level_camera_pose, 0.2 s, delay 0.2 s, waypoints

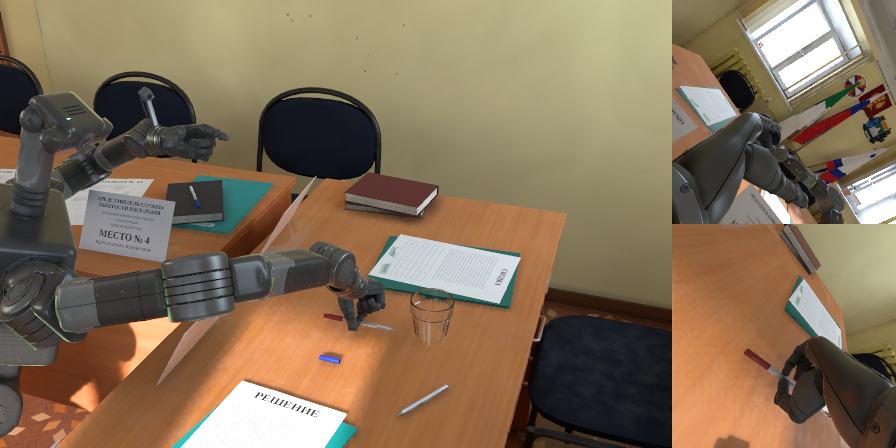R 36 850 1211, 16 99 -7, 38 0 93, 0, tips 17 36 106, 19 55 108, 6 43 67, -10 41 60, -22 40 55. L -292 533 1415, 26 -17 -95, -96 2 -26, 72, tips 15 12 123, 15 -106 124, 6 -43 74, -10 -40 66, -21 -39 60. Camera 865, -1 46 89, 100 1 0
R509713553516599493538500593000t500500500i500500500m500500500r500500500l500500500 L427633604526483405404502474072t500500500i500500500m500500500r500500500l500500500

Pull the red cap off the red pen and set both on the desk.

R509705553t501503499i501497499l501500499 L426633604528487405404491473056t500488501i500512501m500500501
